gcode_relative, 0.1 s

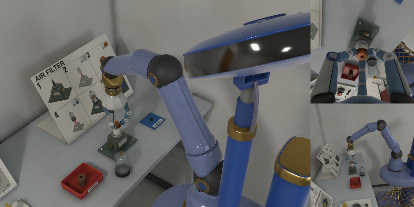R 522 -97 122, -1 1 -100, -100 9 1, 28, tips 0 -23 147, 18 11 146, -19 11 146. Base. Camera -275 736 1138, 46 -63 -63, -81 -59 0

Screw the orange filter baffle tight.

G91 G1 X0.0 Y0.0 Z0.0 A0.1 B-0.2 C12.7 S34.1
